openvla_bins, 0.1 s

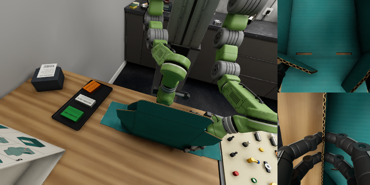R 105 71 617, -4 60 80, -22 78 -59, 0, tips 18 -5 146, 18 7 145, -18 5 145, -18 -7 145. L 213 173 570, -68 35 65, 29 -68 67, 126, tips 19 89 137, 18 -90 137, -18 -63 147, -18 69 146. Base. Camera 1427, 9 -68 -73

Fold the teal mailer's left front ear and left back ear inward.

128 126 128 128 128 128 0 128 128 128 128 128 128 128 128 128 128 128 128 128 129 129 128 128 128 255 128 128 128 128 128 128 128 128 128 128 128 128 128 128 128
